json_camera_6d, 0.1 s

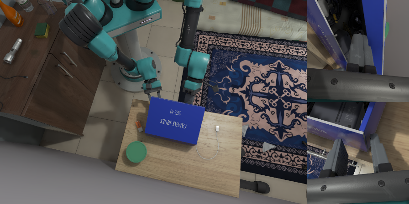R 10 -10 965, 23 95 22, -97 24 -2, 38. L 169 -3 843, -18 91 36, -53 22 -82, 0. Camera 961, -5 -32 -94
{"right": {"position": [0.010, -0.010, 0.965], "rotation": [0.071, 0.211, -0.975, -0.971, 0.239, -0.019], "gripper": 0.038}, "left": {"position": [0.169, -0.003, 0.843], "rotation": [0.829, 0.339, -0.445, -0.530, 0.222, -0.818], "gripper": 0.000}}

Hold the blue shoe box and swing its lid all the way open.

{"right": {"position": [0.010, -0.010, 0.965], "rotation": [0.071, 0.210, -0.975, -0.971, 0.239, -0.019], "gripper": 0.038}, "left": {"position": [0.165, 0.001, 0.830], "rotation": [0.826, 0.344, -0.446, -0.531, 0.212, -0.820], "gripper": 0.000}}
